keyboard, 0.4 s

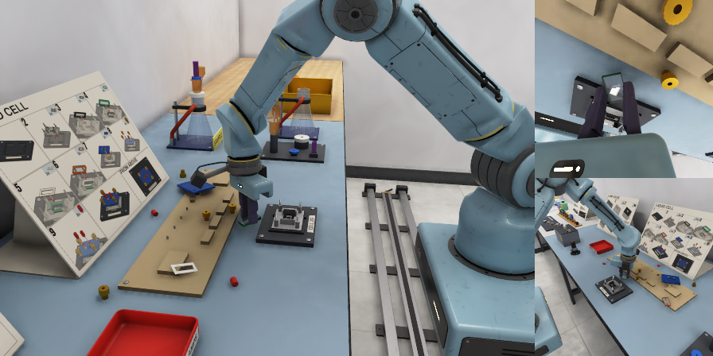R -38 430 807, 4 99 -9, -50 10 86, 22. Base. Camera 459, 0 40 92, 100 -1 0

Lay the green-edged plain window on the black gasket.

> d40 r32 w1 k3 q28 j6 x6
